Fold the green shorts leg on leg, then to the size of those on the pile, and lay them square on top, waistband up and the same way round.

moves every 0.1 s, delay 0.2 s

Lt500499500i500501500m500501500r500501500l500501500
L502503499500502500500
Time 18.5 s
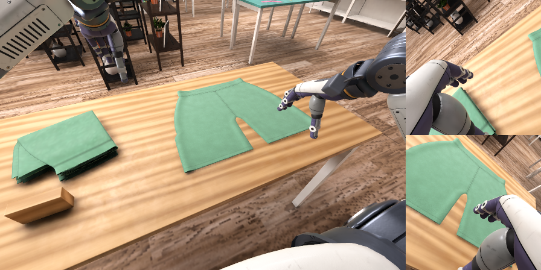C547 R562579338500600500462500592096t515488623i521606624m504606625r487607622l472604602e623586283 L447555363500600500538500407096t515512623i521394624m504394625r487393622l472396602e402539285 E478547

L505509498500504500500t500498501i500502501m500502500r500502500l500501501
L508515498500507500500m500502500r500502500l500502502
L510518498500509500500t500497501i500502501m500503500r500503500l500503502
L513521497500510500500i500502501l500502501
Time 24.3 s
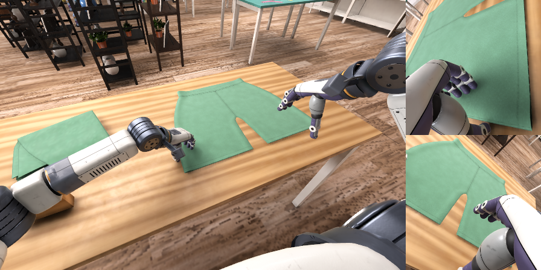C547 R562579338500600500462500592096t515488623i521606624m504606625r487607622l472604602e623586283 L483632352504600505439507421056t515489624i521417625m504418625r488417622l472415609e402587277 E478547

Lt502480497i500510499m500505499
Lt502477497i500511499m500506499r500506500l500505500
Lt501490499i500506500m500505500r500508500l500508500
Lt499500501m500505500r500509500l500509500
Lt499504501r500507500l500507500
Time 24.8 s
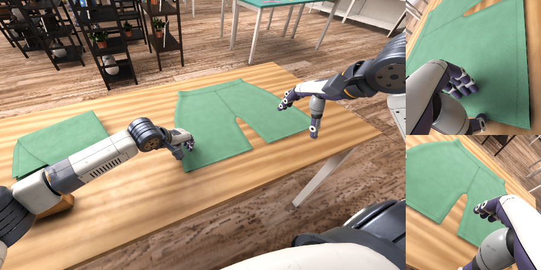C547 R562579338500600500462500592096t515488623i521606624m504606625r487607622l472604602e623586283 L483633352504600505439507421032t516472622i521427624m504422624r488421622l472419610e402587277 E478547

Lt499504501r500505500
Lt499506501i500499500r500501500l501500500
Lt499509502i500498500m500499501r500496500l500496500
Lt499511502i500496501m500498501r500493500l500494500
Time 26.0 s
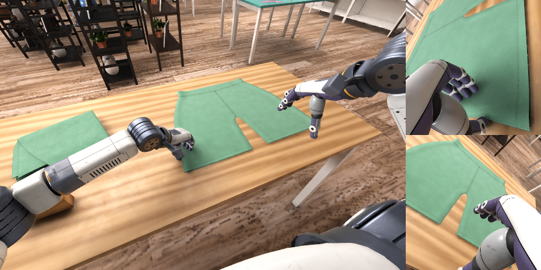C547 R562579338500600500462500592096t515488623i521606624m504606625r487607622l472604602e623586283 L483632352504600505439507421039t515479624i521426625m504425625r488428622l472426610e402587277 E478547

Lm500505499r500502500l500502500
Lt499511502i500496501m500499501r500496500l500496500
Lt498518504i500493502
Lt499512503i500495502m499499501r500499500l500499500
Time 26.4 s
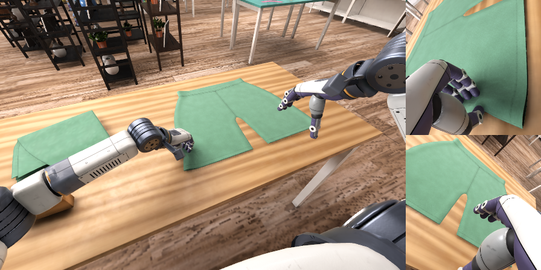C547 R562579338500600500462500592096t515488623i521606624m504606625r487607622l472604602e623586283 L483633352504600506439507421017t517463621i521433624m504430624r488431622l472429610e402587277 E478547

Lt499508502
Lt500498500i500503500m500501500r500506500l500506500
Lt501486497i500509498m500505499r500506500l500505500
Lt502475492i500514496m501507498l500504500
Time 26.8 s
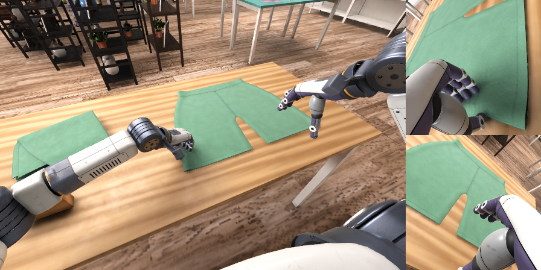C547 R562579338500600500462500592096t515488623i521606624m504606625r487607622l472604602e623586283 L483632352505600506439507421031t515474624i521428626m504428625r488429622l472427610e402587277 E478547

Li500512497m500507498r500503500l500503500
Lt501493498i500506499r500503500l500504500
Lt499504502i500501500m500503500r500503500
Lt499506503r500503500l500503499
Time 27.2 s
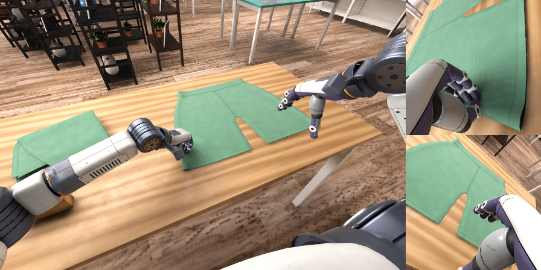C547 R562579338500600500462500592096t515488623i521606624m504606625r487607622l472604602e623586283 L483633352504600506439507421001t517453618i521440623m504434624r488435622l472433610e402587277 E478547

Lt500504502i500501500r500503500l500503499
Lt500498500i500503500m500503500
Lt501492497i500505499m500504499
Lt502482492i499510497m500507498r500501500l500501500
